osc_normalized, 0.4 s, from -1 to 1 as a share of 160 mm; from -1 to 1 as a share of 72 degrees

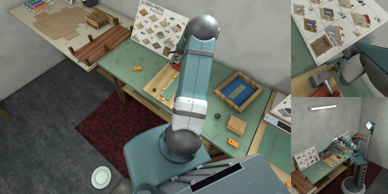R 643 -339 51, 15 -9 -99, 84 -52 17, 0, tips 21 44 80, 17 51 126, 6 43 75. Base. Camera 3 150 766, 47 -18 -87, -35 -94 0

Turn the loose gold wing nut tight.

[-0.083, 0.004, -0.004, -0.001, 0.000, -0.006, 1.00, 0.000, 0.000, 0.000, 0.001, 0.009, 0.002, 0.000, 0.000, 0.000, 0.000, 0.000, 0.000]
